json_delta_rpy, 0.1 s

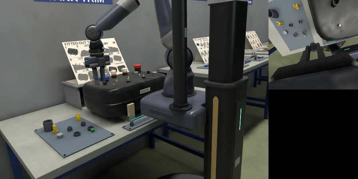R 315 272 235, 0 1 -100, 0 -100 -1, 24. Base. Camera -521 791 447, 73 -64 -26, -67 -74 -7

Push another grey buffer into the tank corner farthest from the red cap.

{"arm": {"position": {"x": 8.0, "y": -22.3, "z": 4.1}, "grip": 0.00}}
